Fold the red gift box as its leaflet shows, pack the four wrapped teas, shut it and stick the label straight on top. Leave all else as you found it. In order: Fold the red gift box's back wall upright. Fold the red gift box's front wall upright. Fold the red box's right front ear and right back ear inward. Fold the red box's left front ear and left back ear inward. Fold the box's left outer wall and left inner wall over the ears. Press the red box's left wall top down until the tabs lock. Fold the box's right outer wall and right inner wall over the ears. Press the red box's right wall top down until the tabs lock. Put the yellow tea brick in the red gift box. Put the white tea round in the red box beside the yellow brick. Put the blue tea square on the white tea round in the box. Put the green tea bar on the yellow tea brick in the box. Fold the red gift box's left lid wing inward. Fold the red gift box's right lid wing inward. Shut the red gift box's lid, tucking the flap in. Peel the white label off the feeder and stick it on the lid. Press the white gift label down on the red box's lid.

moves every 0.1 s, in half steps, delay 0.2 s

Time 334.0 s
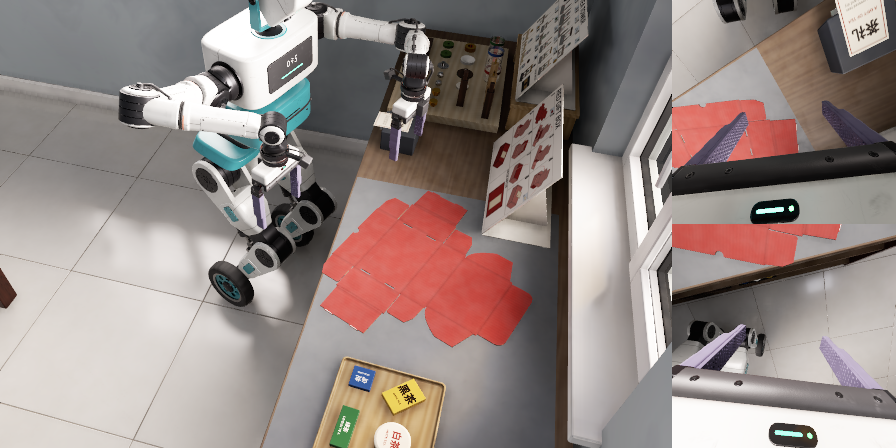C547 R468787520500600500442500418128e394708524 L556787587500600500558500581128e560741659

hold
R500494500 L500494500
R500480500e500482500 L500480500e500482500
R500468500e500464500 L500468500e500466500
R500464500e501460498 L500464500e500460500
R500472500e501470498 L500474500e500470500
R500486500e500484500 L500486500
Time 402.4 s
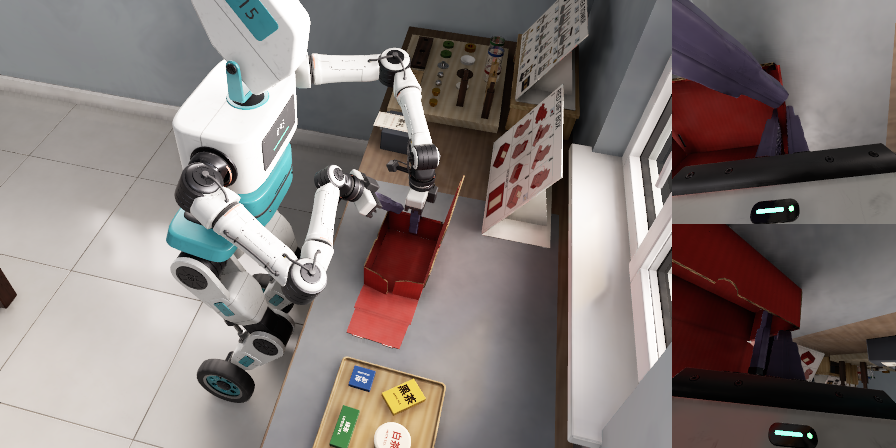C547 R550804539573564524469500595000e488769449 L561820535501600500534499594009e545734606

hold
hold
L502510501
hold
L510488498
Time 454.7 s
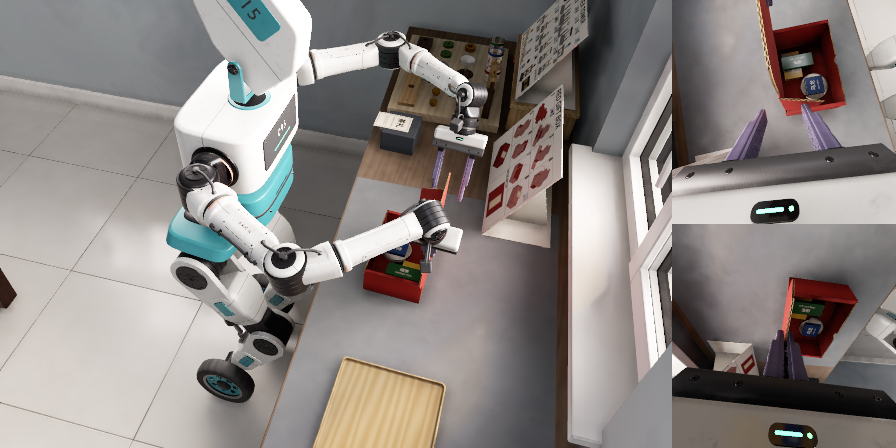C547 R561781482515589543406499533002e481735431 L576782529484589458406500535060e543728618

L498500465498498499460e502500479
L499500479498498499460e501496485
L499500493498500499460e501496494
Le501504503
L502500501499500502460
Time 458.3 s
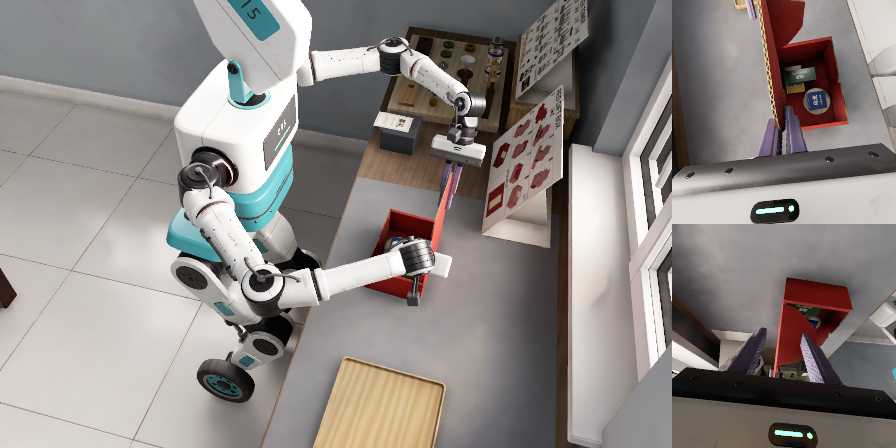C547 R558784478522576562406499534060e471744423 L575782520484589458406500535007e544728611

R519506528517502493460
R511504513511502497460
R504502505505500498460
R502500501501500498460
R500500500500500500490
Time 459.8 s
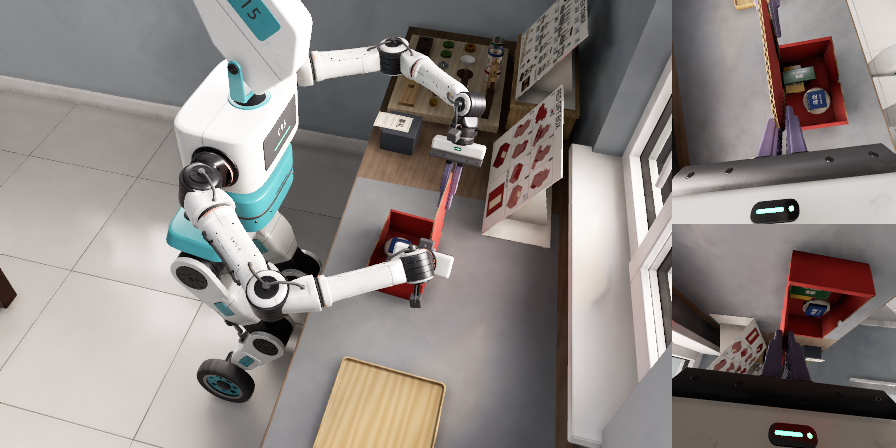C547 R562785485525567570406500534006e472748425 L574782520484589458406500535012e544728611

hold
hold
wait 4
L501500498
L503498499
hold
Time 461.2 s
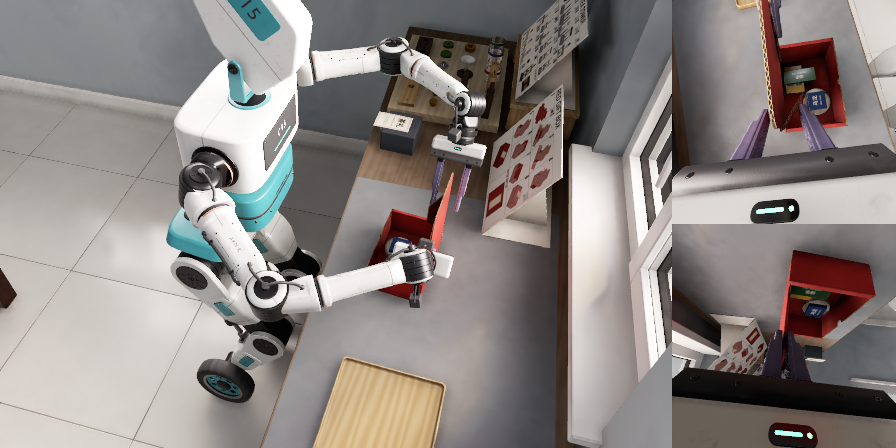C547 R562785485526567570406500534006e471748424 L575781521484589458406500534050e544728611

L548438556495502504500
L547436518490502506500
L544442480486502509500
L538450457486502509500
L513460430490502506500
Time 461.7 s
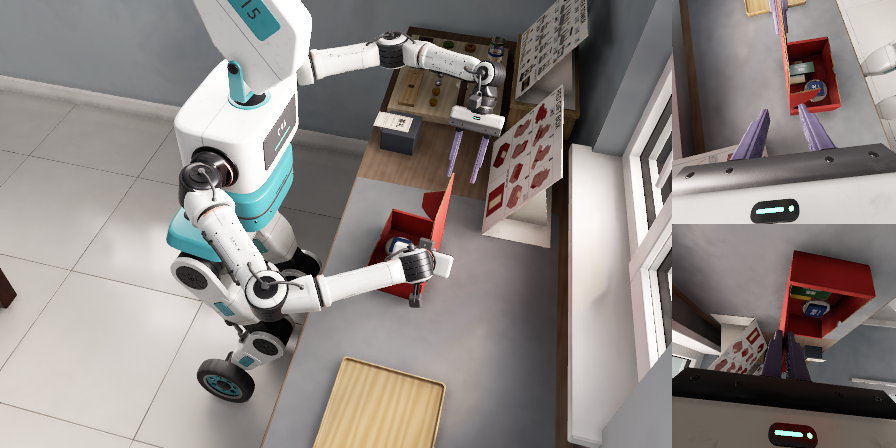C547 R562785485526567570406500534006e471748424 L586767532480585452407498536050e543725614

L486470405494502503500
L466478392
L459484391
L457486392499498497500
L457488401497496496500
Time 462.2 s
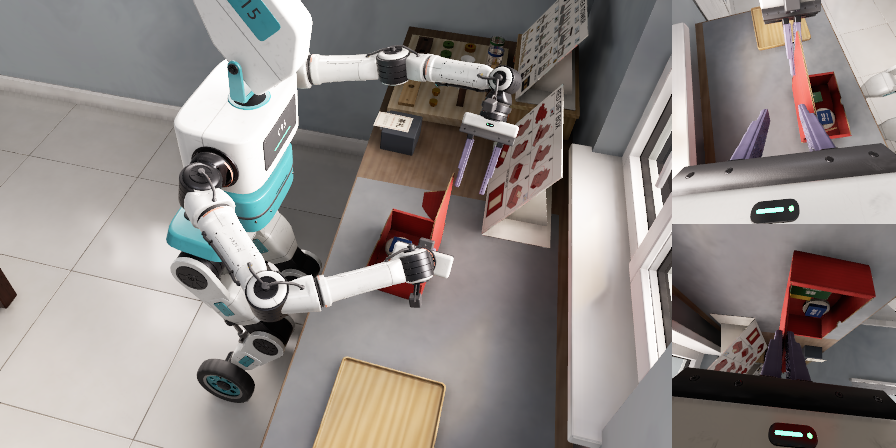C547 R562785485526567570406500534006e471748424 L584758509475581447408496538050e542721589

L456492446498498499500
L455500495e515494550
L456512520499502502500e519500573
R501500498499500502500 L452524523
L459540519
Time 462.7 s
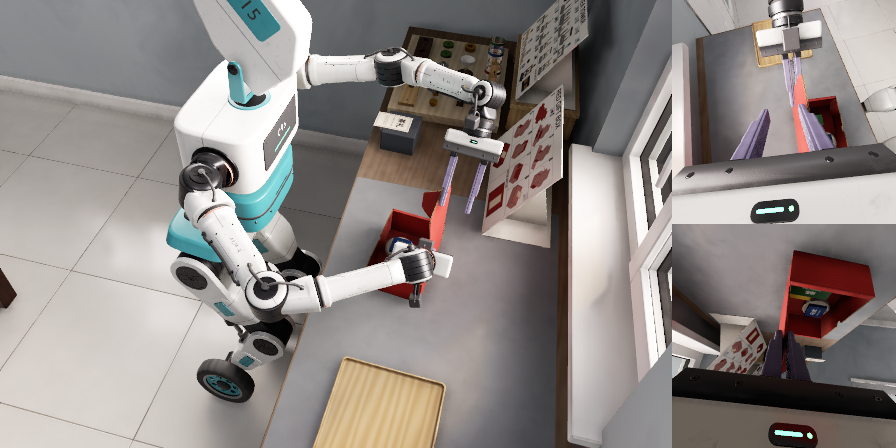C547 R561785485525567570406501533007e471749424 L571756495477581446407498537049e542719588

L465554516
R506500497 L477558506
L485554494
L491542486
R503500499500502500540 L494532486
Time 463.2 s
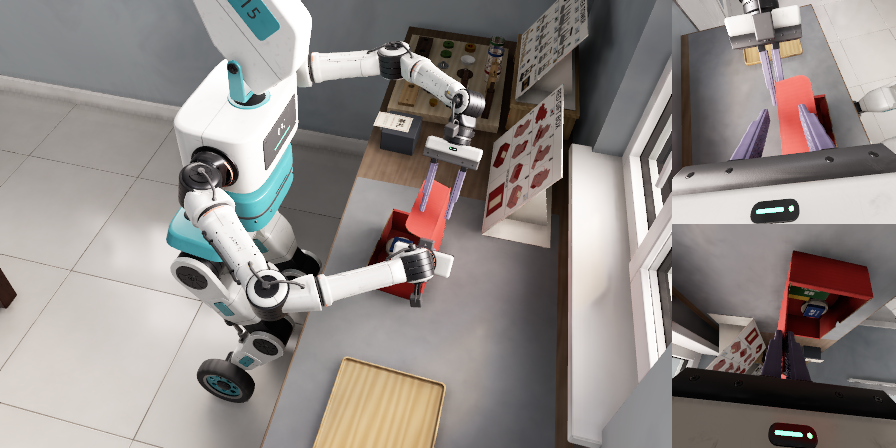C547 R562785485525567570406500533006e472748425 L563766497476580446407497537050e544724598

R502500501500502500540 L497520489
R502500501500502500540 L498512495
R500502500500500500540
hold
hold
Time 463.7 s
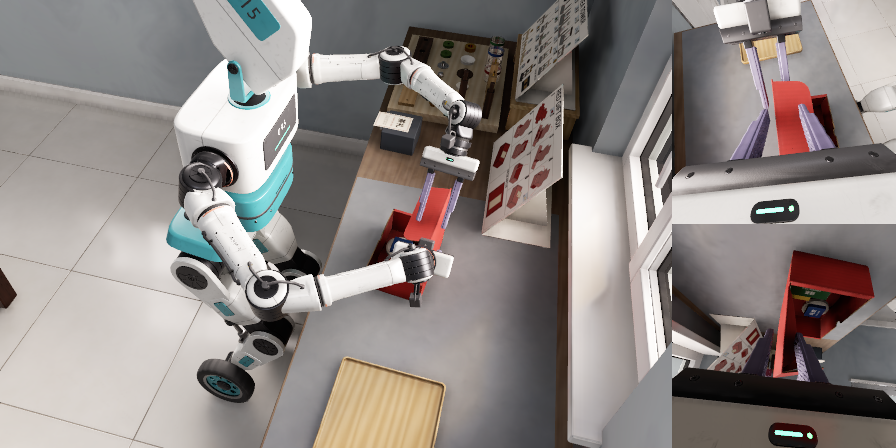C547 R562785485525567570406500534047e471748425 L562770495475581446407497538050e544726597

hold
hold
R499500497
R492500485496502503500
R483502468494504503500
R474502446
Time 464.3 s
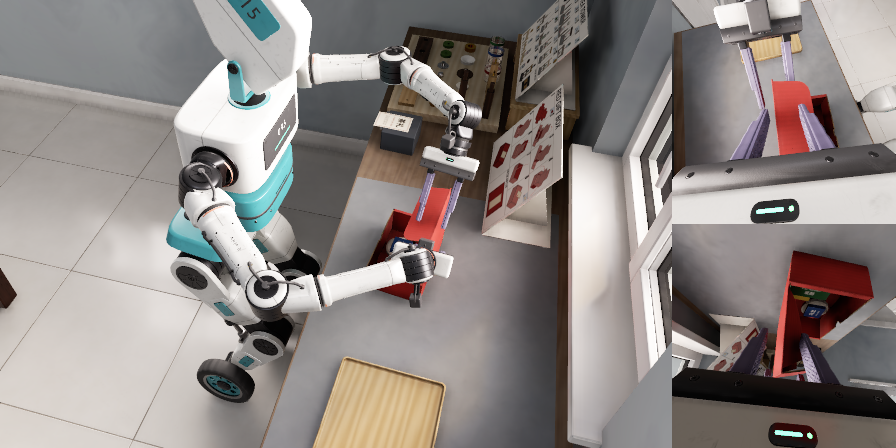C547 R562785485525567570406500534055e471748424 L562770495475581446407497538050e544726597

R475506426497502501460
R506526431490506497460
R540548453486510493460 L500506500
R548558491501500494460 L493510505
R538560517520490497470 L485516508
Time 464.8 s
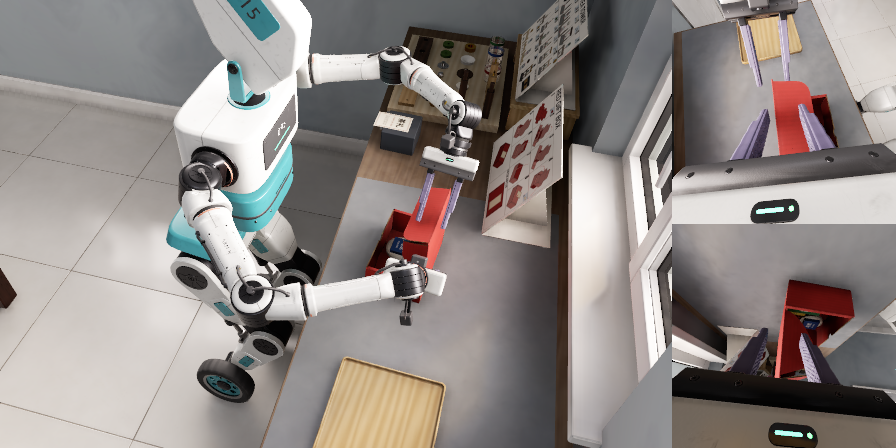C547 R560789469529572563408503538040e466748421 L562771495475581446407497538050e544726597

R532560530529484497500 L479518510
R533560537530484495500 L477520510
R529566574520490497500 L463530515
R524572611 L451542522501500498500
R513554606 L448550523494500481500
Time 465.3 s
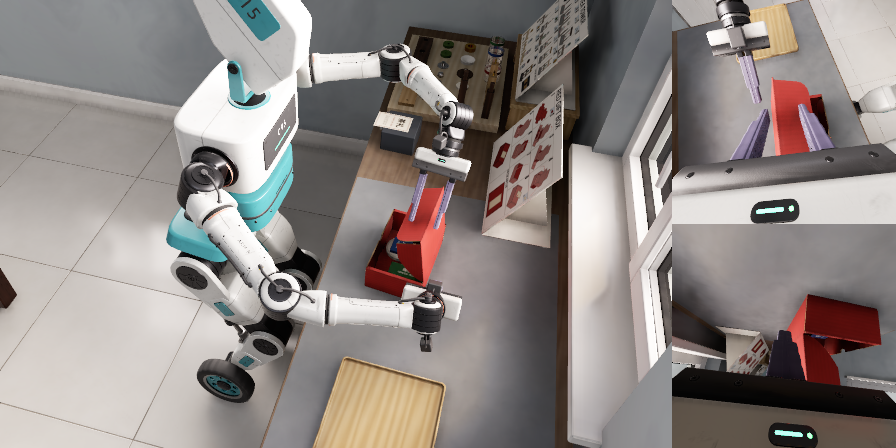C547 R569804474524558578404501529000e478758433 L557773497475580446407497538050e544727602

R501530577 L450554523487500464500
R495512540 L456552520484500456497
R497504514500502500500e495498493 L467548517484500456496e490476546
R497500505 L473546513484500458508
L476546512486502461500
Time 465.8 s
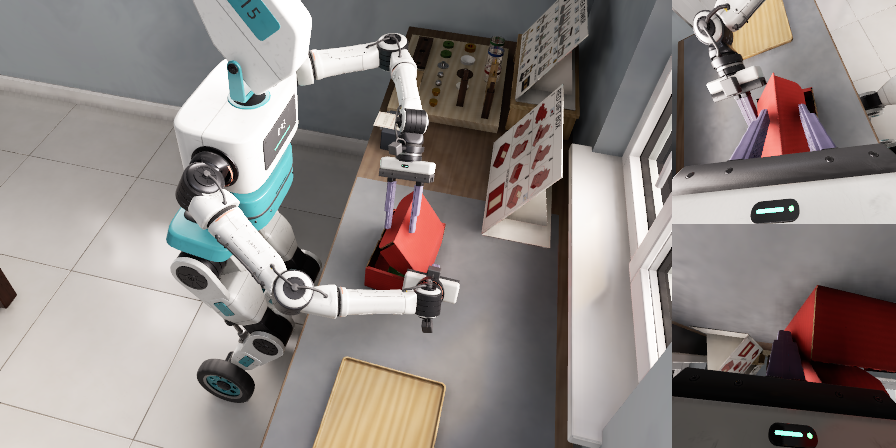C547 R571816497524556579404500528000e481766439 L544785502495579439409521536051e543728617

L478542509487502464500
L486538506487500469500
L489530503490500477500
R499500502e498502499 L494520503502502505500e501498498
Re498500499 L494510503514502534500
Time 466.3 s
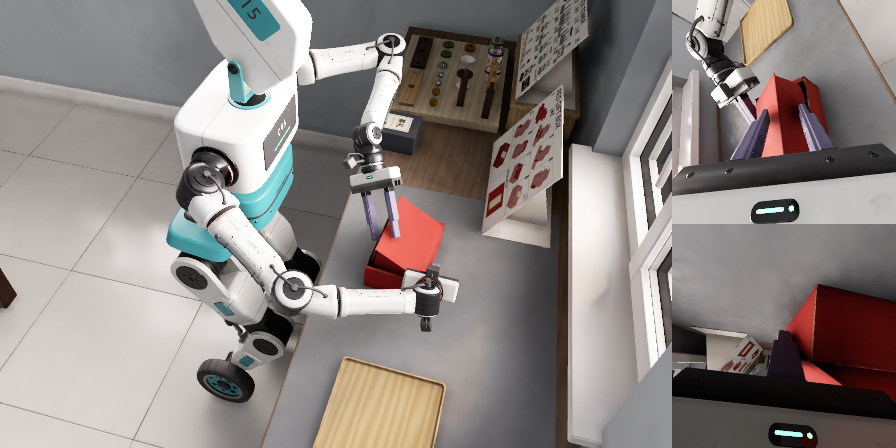C547 R571816497524556580404500528000e481766439 L538796504522567429424557531050e542735623

L498502504520500544500
R502492492 L498504504519498546500e500462478
R508468472 L496508503518498548500
R510442446496504500540 L493516501518500548500
R497426424483510498540 L494520499513502536500
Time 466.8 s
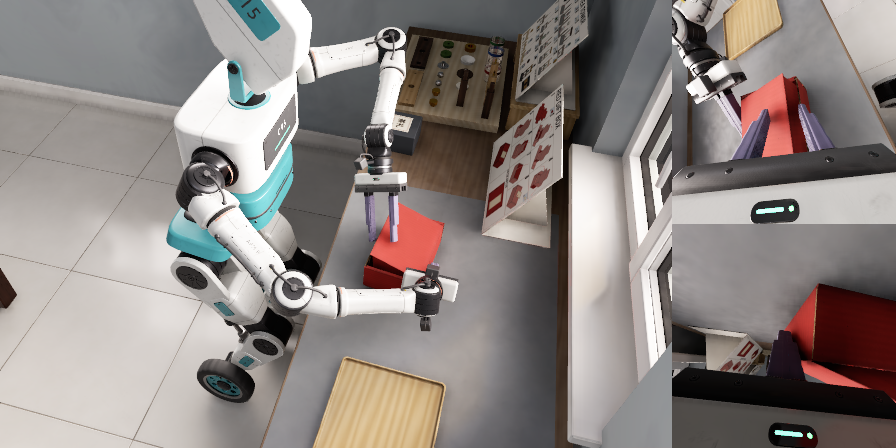C547 R571815497524556580404500528000e481766439 L536799505504577436412533535049e542727620

R481422407470518498540 L493524501507502522500
R468424400462524496540 L496522500
R460434394461528498538 L497516501
R456454385466530505500
R455474378473530509500 L499494502
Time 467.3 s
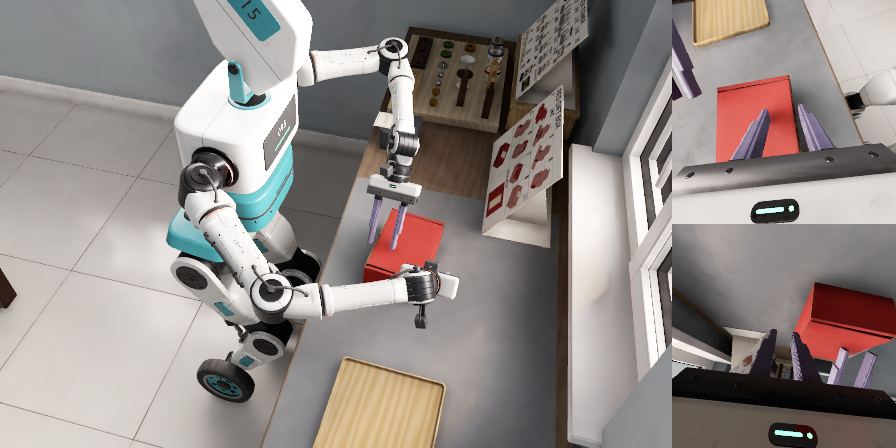C547 R567794473537572559410511542047e466747421 L535804506481581444408504538049e544733616

R455490373479528514500 L503464504
R454498371483528516500e457470482 L517440515502500496500
R454500371484528514500 L548450547503500481500
R457500379482528513500 L575472577503500468500
R465500403485522512500 L587488592503502463500
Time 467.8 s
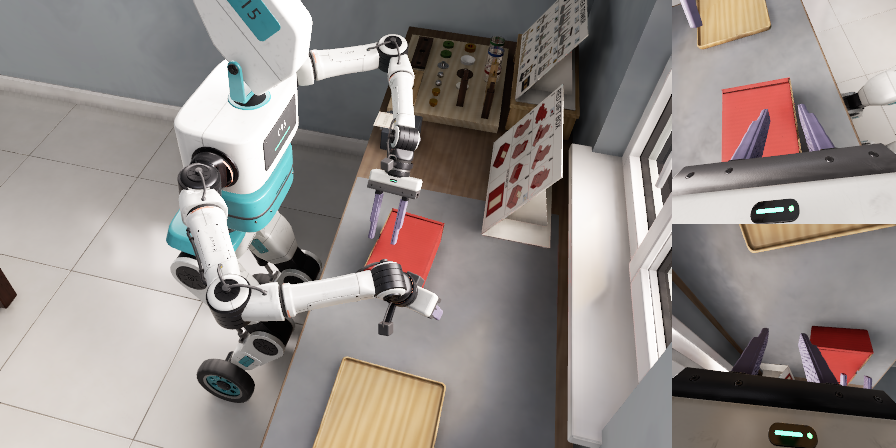C547 R556789442541585532422515561052e454740415 L536798507482581445408505538049e543729619

R475500431491516509500 L589496593504502462500e469486574
R487502464495508504500 L589500593506502463500e465490572
L589498593505502464500e462498568
R502500501 L591498594505500464500
L589498593506500463500
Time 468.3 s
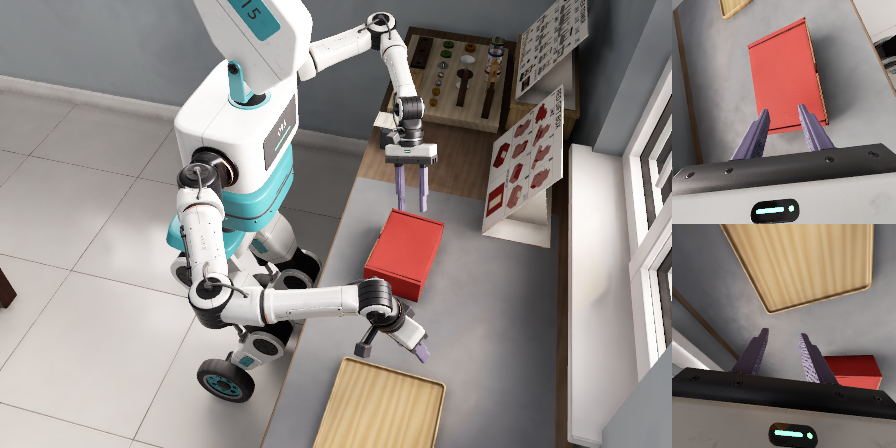C547 R547789418538591515433516573052e448737413 L562794534513584447416537540049e533725643

L587496592506502463500
L587496592504502462500
L589496593504500462500
L583496588504500466500
L568496573503500472500e467508530
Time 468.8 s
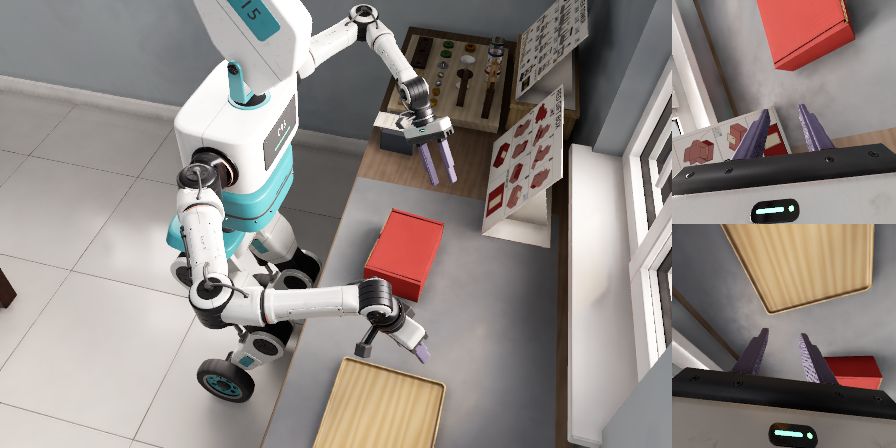C547 R548789419538591515433516573052e448737413 L586793560541576450435563543049e520730659

L548496552502500479500
L524496524
L505500507
hold
L500500500
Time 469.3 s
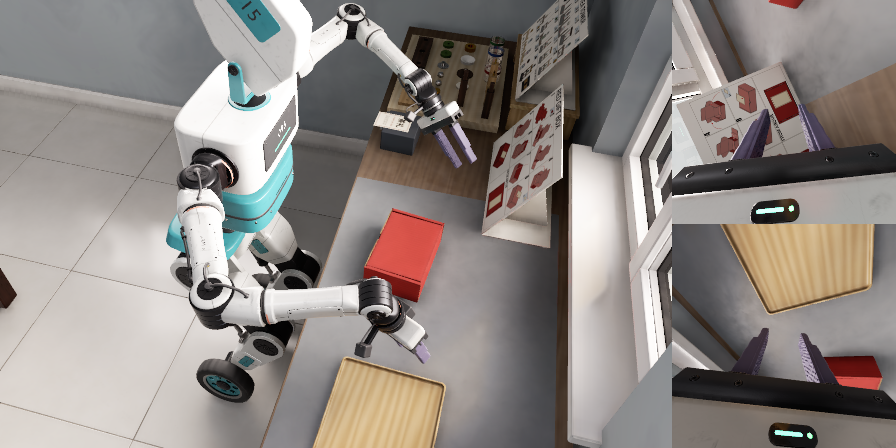C547 R548789419538591515433516572052e448737413 L599792574555568451448573545049e515732664

B498500502
B491500511
B478500526
L498498504 B464499542
R498496504 B453498554
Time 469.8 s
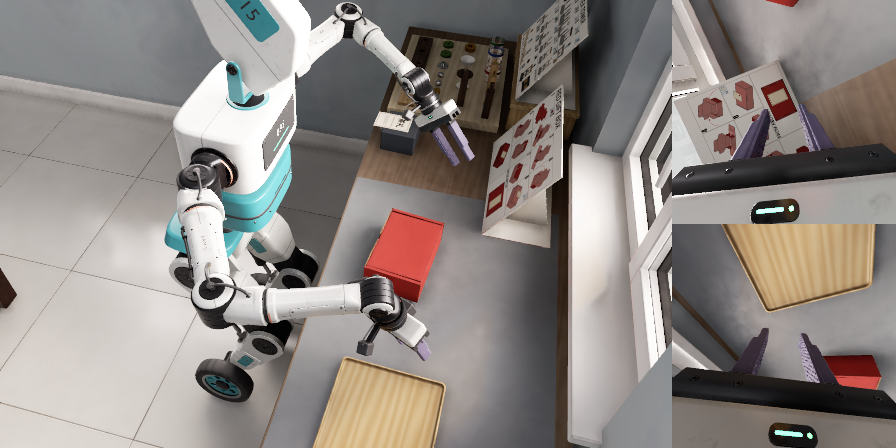C547 R549790424537591517430515570052e449737415 L594792581556569454446573543049e507732668

L496498503501498498500 B446497563
R501500503 B443496567
L497500501 B443496567
B447497562
R501500498 B455498553
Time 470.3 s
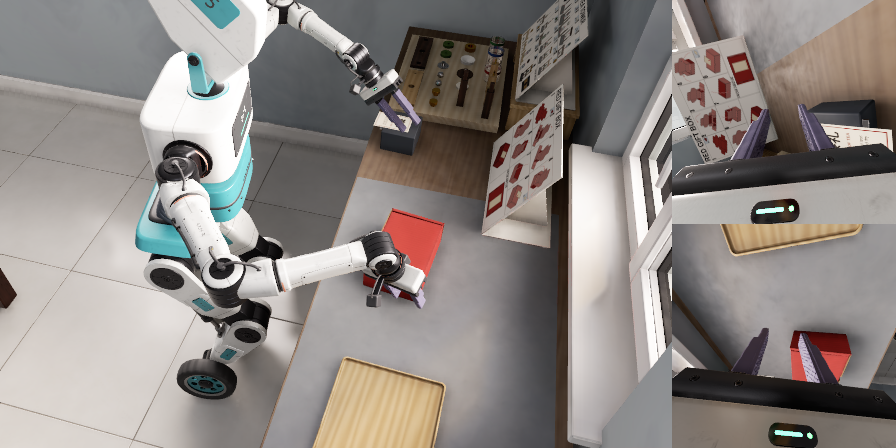C547 R547789457533591524417516554052e452737425 L558792620565568468439573530049e461732684

R502500496 B466498541
R502502496 L504502497 B478499527
hold
R500502496 L505502498
R502504496 L505502498
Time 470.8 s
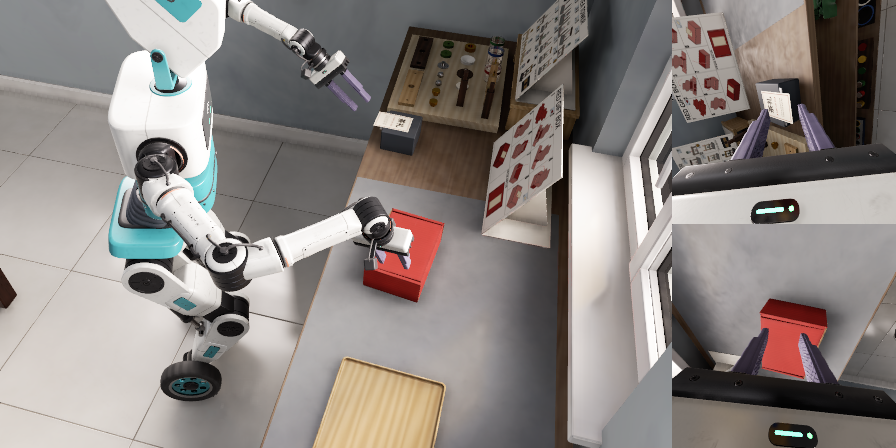C547 R541789480529591529410516540052e452737435 L526792644570568478435573520049e414732692

L501500498500502500500
hold
hold
hold
hold
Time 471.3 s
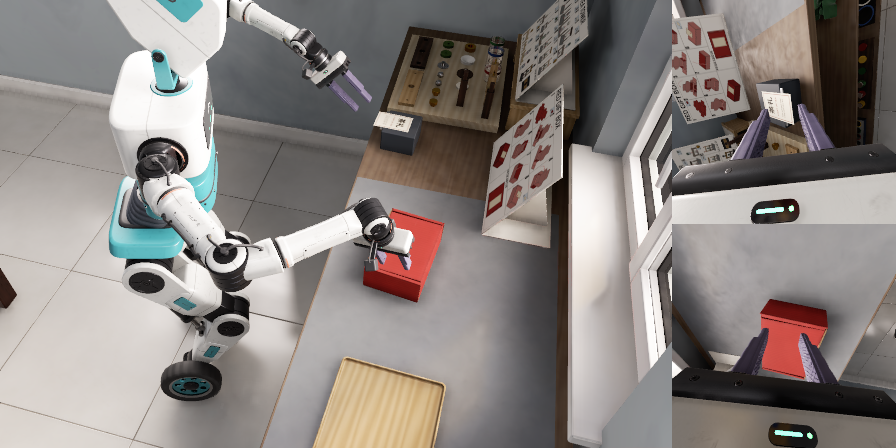C547 R542789479529591529410516540052e452737435 L527792643570568478435573521049e415732692

L519530515496500487500
L539558525492500476500
L550558512494500481500
L556538493497500489500
L548520486
L534508491500500500460
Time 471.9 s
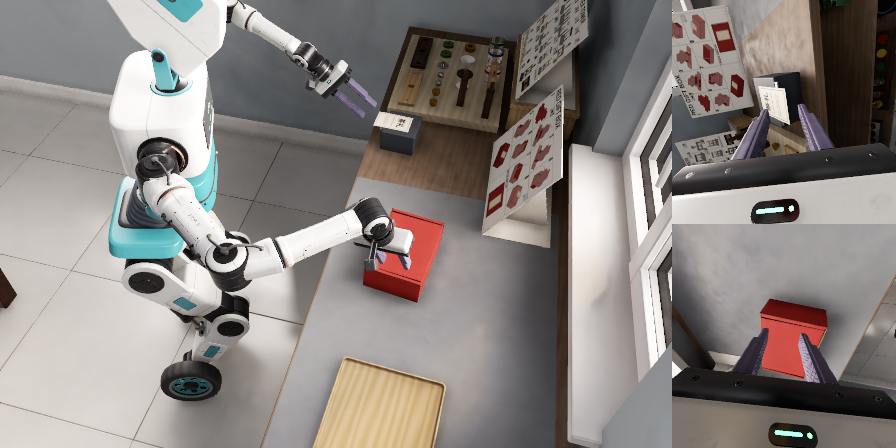C547 R541789480529591529410516540052e452737435 L534801646577559475444581518049e417736691

L518500496500500500460
L507500499500500500460
L500500500500500500460
L507492499499500497477
hold
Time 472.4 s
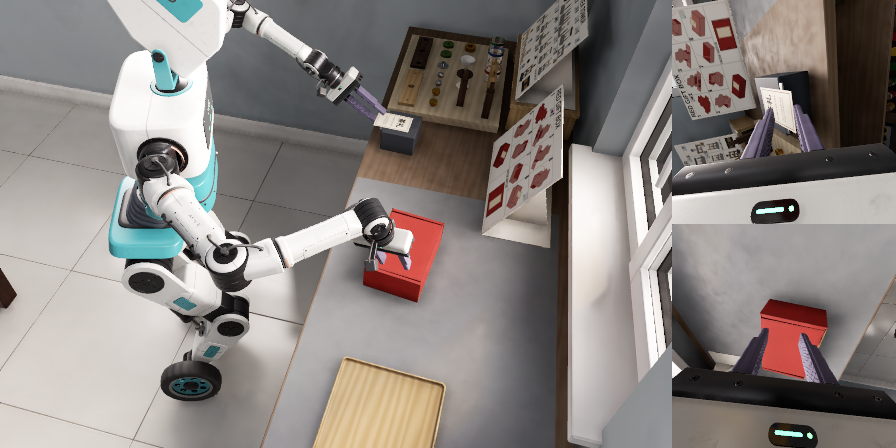C547 R541789479529591529410516540052e452737435 L541805644577558475444581518023e425738688

hold
L497506501
L495504502
L489478503
L486442502e481466506
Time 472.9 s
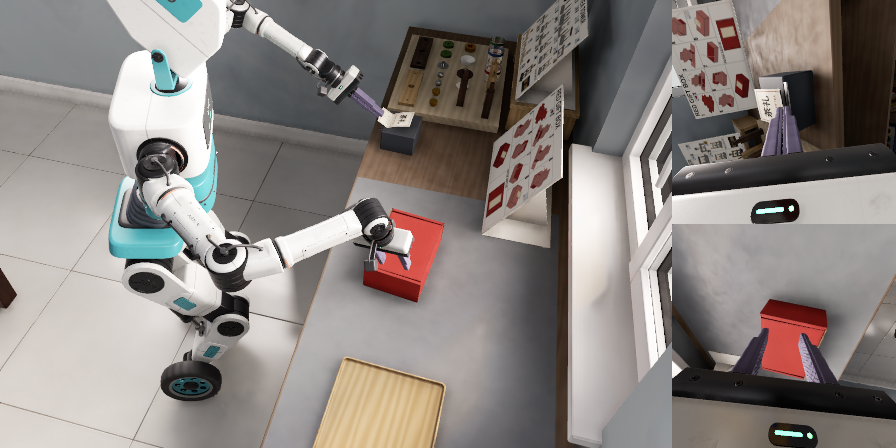C547 R541789479529591529410516540052e452737435 L543802644579556475446583517000e425738688

L485414481
L486412452
L497440418
L508468389500502500500
L514484377e573490463
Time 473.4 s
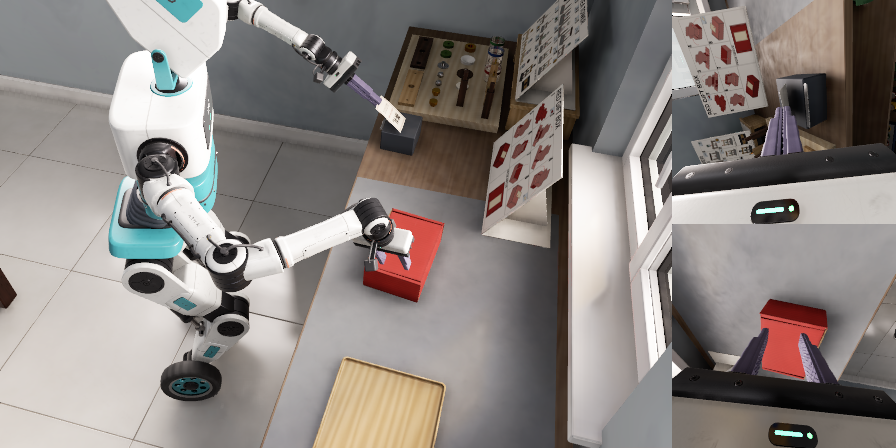C547 R541789479529591529410516540052e452737435 L539787639578557475445582517000e421731689

L512486376500502500500e578486454
L511486375
L511488375501502498500
L511490375500504500500
L508492376e573492425
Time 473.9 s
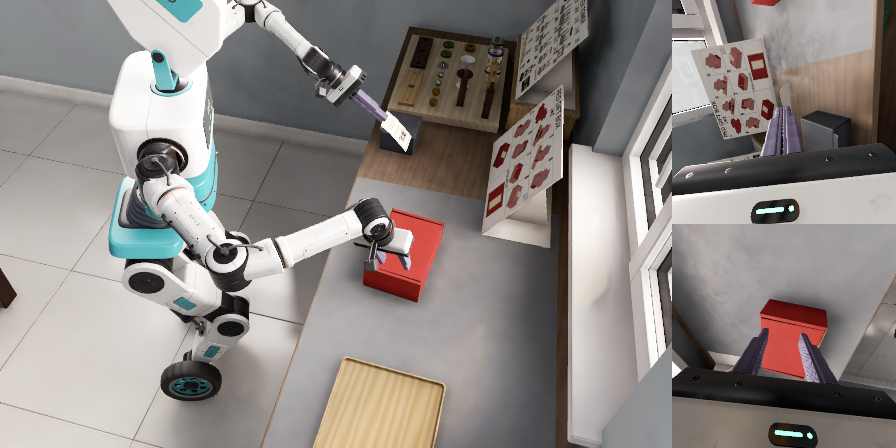C547 R541789479529591529410516540052e452738435 L542780607578558474445582518000e440729679

L505492377e567490418
L506494375499502497500e563494409
L504498374e557500403
L502498375500502500500
L499502376500504500500
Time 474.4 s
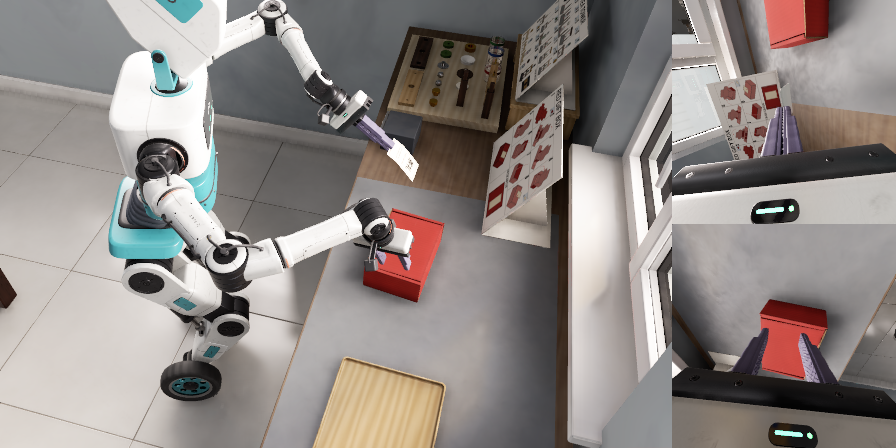C547 R541789479529591529410516540052e452738435 L545778568577557472446582519000e463727651

L499504376
L499506376
L496506377500502500500
L494506376
L496508381498504499500
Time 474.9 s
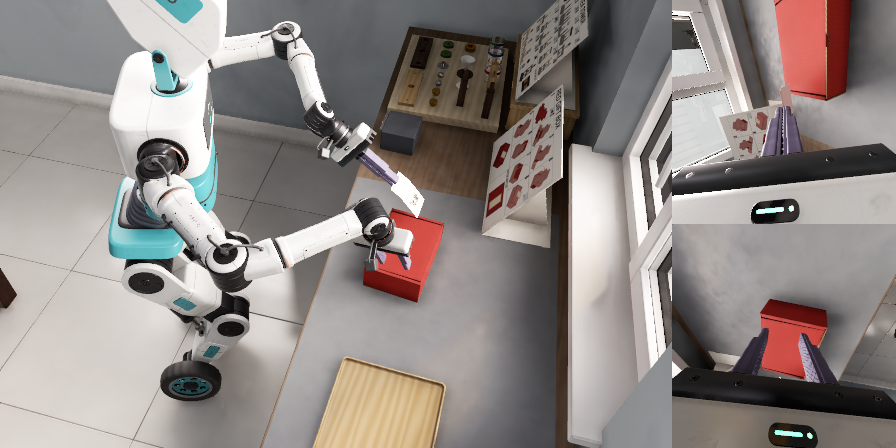C547 R542789479529591529410516540052e452738435 L545779533577558471446582521000e472730621

L498508400
L497506427
L498502461
hold
hold
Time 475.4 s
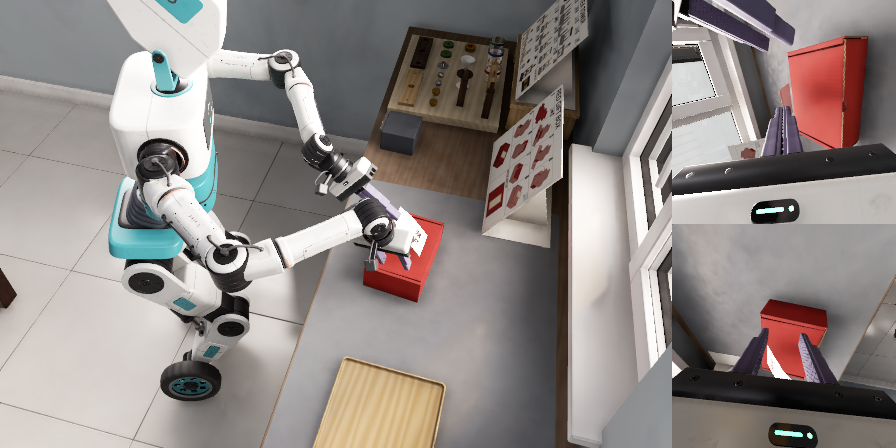C547 R541789479529591529410516540052e452738435 L544781508576558470446582521000e470734599

hold
hold
hold
R511504514502500505468 L504518502500502500500
R523508530504498509500 L504536502500504500500
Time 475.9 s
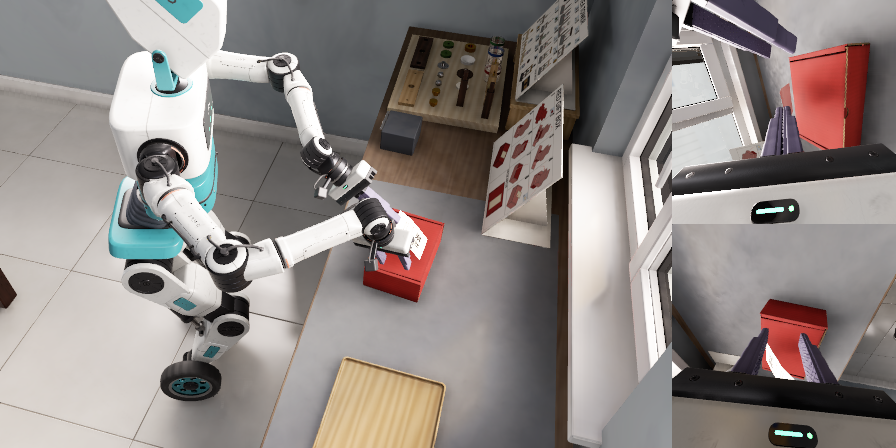C547 R541789479529591529410516540052e452738435 L544781506576557469447582521000e470734598

R534512542505496512500 L500542504e501514507
R538512549504496513500 L493540505500502500500
R540516554504498513500 L486540506
R539520556503498511500 L483542507
R533530562502500505500 L486540506
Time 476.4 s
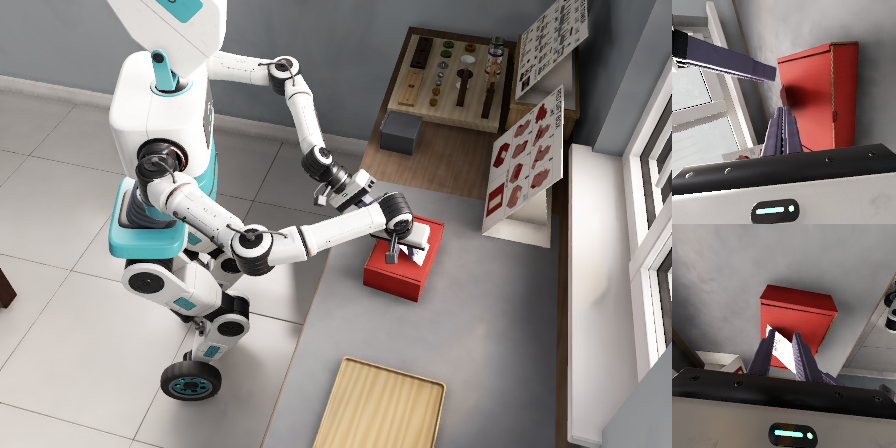C547 R549792490518592534407504538021e463738445 L543791507575557468447582522000e470737599

R528538564 L489536503
R519544546 L494532503
R511542526 L496526503
R504536509500500500500 L498514499
R501526503 L500506500502500501514
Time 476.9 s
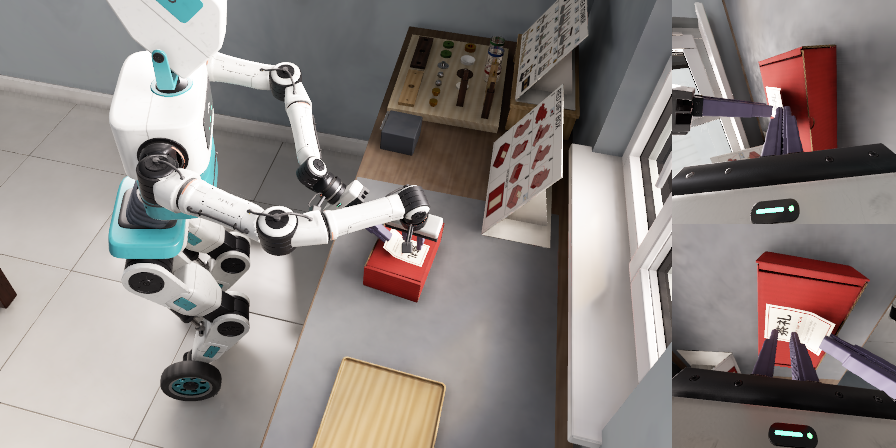C547 R556801504514593535407500538020e474741461 L540801509575557468447582522000e470743601

R500512500 L500500500
hold
hold
L497498501
L489490503
